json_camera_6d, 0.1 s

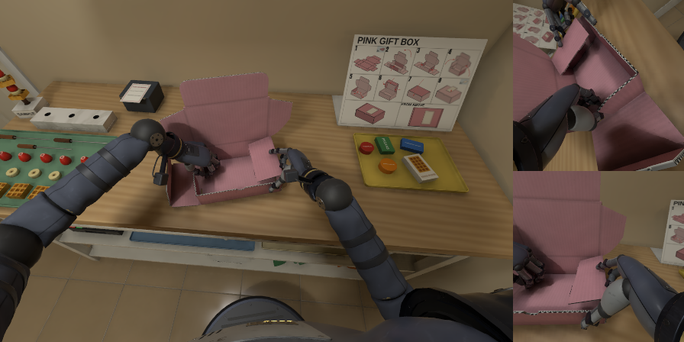R 50 -8 656, -58 22 78, 13 -93 35, 72, tips 13 -16 121, 26 98 127, 6 44 73, -12 78 122, -21 39 60. L -179 6 705, -19 43 88, -96 10 -26, 7, tips 22 -57 117, 23 -70 124, 4 -86 125, -12 -87 121, -27 -84 111. Base. Head -8 54. Camera 602, 0 -59 -81
{"right": {"position": [0.050, -0.008, 0.656], "rotation": [-0.801, -0.307, -0.514, 0.130, -0.927, 0.352], "gripper": 0.072, "thumb": [0.013, -0.016, 0.121], "index": [0.026, 0.098, 0.127], "middle": [0.006, 0.044, 0.073], "ring": [-0.012, 0.078, 0.122], "little": [-0.021, 0.039, 0.060]}, "left": {"position": [-0.179, 0.006, 0.705], "rotation": [0.196, 0.897, -0.396, -0.962, 0.097, -0.257], "gripper": 0.007, "thumb": [0.022, -0.057, 0.117], "index": [0.023, -0.070, 0.124], "middle": [0.004, -0.086, 0.125], "ring": [-0.012, -0.087, 0.121], "little": [-0.027, -0.084, 0.111]}, "base": [0.000, 0.000, 0.000], "head": [-0.140, 0.944]}

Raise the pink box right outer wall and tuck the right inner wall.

{"right": {"position": [0.048, -0.008, 0.664], "rotation": [-0.849, -0.266, -0.456, 0.091, -0.925, 0.370], "gripper": 0.069, "thumb": [0.014, -0.013, 0.122], "index": [0.025, 0.098, 0.127], "middle": [0.006, 0.043, 0.074], "ring": [-0.012, 0.079, 0.122], "little": [-0.021, 0.039, 0.060]}, "left": {"position": [-0.182, 0.010, 0.713], "rotation": [0.195, 0.895, -0.402, -0.959, 0.087, -0.271], "gripper": 0.000, "thumb": [0.022, -0.075, 0.104], "index": [0.022, -0.053, 0.120], "middle": [0.004, -0.087, 0.125], "ring": [-0.012, -0.088, 0.121], "little": [-0.027, -0.086, 0.109]}, "base": [0.000, 0.000, 0.000], "head": [-0.141, 0.943]}
